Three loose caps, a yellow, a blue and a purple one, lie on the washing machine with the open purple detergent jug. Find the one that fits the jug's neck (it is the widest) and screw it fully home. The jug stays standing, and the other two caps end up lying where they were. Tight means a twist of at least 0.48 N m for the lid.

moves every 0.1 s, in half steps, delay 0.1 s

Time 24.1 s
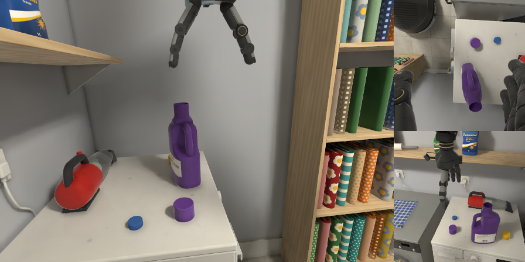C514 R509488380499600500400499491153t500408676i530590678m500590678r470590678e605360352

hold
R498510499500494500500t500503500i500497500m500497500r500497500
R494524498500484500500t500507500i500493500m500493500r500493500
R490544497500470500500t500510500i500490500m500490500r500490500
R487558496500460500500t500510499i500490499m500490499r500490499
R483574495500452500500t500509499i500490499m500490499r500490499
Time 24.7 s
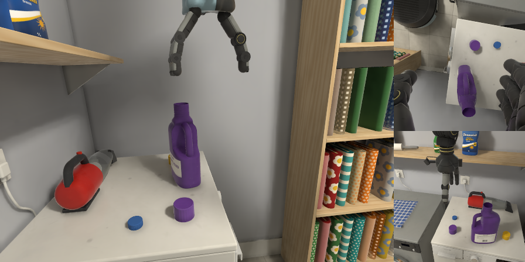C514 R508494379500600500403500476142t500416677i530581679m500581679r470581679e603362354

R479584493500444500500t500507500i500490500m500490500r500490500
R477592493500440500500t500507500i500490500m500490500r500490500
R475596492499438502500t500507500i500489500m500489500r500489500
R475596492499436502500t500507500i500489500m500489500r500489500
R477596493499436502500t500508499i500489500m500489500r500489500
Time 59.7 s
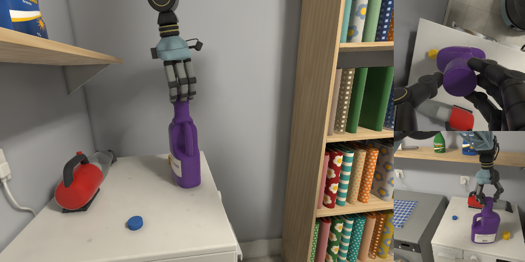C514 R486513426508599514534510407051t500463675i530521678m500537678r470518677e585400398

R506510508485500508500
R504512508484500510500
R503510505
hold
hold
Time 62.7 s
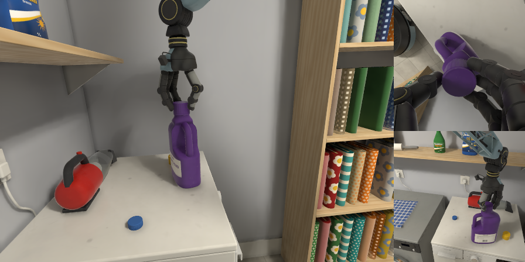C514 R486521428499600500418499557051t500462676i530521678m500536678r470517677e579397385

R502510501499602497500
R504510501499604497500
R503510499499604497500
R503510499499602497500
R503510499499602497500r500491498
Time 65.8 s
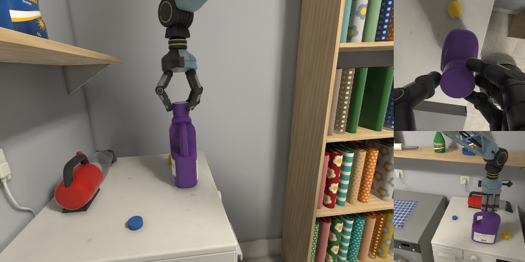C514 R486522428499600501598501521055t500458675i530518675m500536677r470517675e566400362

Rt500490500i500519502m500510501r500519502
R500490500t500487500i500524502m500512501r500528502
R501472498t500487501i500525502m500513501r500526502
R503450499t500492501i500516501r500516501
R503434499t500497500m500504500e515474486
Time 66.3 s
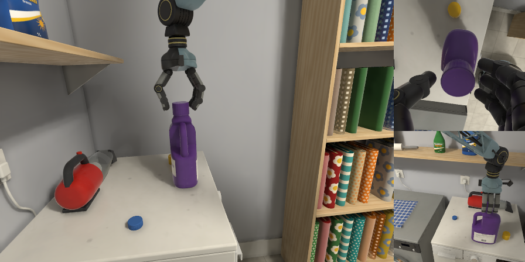C514 R486520428499600501598501521080t500446675i530542678m500549678r470544678e566399361

R500424500t500501500m500499500
R501422498t500502500
R502430501t500503500m500498500
R502442501t500503500
R501466498t500503500
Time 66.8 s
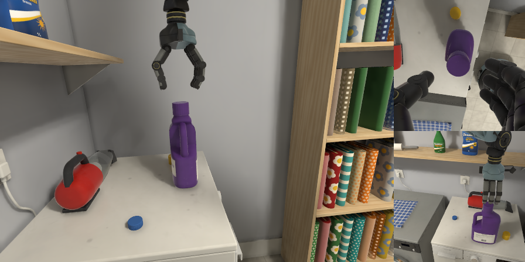C514 R487502428499600501598501521084t500444676i530550678m500551678r470550678e571392359

R500484500
hold
hold
hold
hold
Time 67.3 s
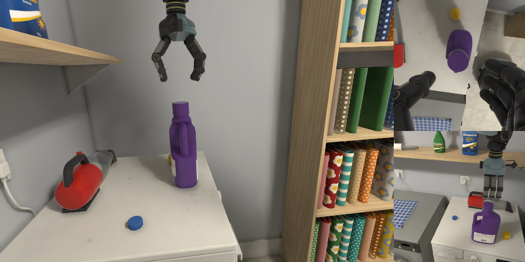C514 R487497428499600501598501521081t500447676i530550678m500551678r470550678e572390358

hold
hold
hold
hold
hold
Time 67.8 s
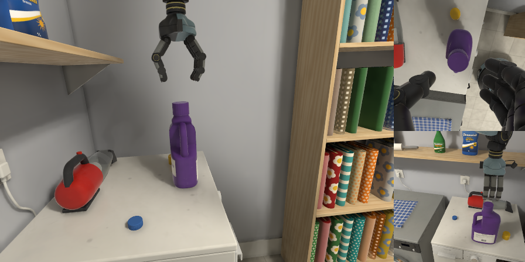C514 R487497428499600501598501521081t500447676i530550678m500551678r470550678e572390358

hold
hold
hold
hold
hold
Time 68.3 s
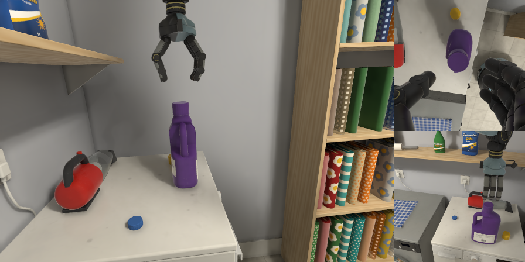C514 R487497428499600501598501521081t500447676i530550678m500551678r470550678e572390358

done
